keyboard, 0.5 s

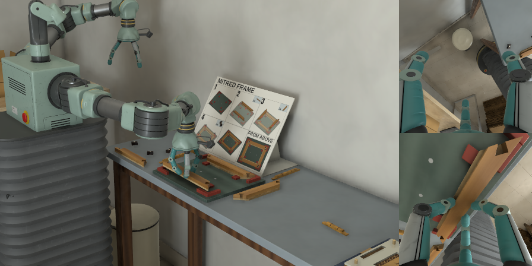R -43 769 1844, -1 100 3, -78 1 -62, 31, tips 0 -30 147, 17 11 145, -18 10 145. L -298 525 2487, 0 100 0, 61 0 -79, 142, tips 0 82 147, 71 -41 147, -71 -41 147. Base. Camera 816, 0 32 95, 100 -1 0

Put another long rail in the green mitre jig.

R> f4 s3 k1 e1 l1 x15
